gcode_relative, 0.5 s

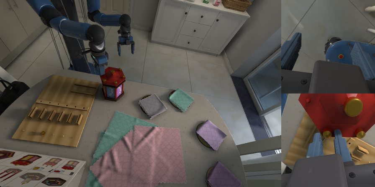R 588 99 199, 0 0 -100, 98 21 0, 24. L 365 340 107, 26 0 -97, 0 -100 0, 94. Base. Camera 1136 13 768, -48 35 -81, 40 91 15

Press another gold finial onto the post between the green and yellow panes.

T1 G91 G1 X-1.5 Y5.8 Z6.3
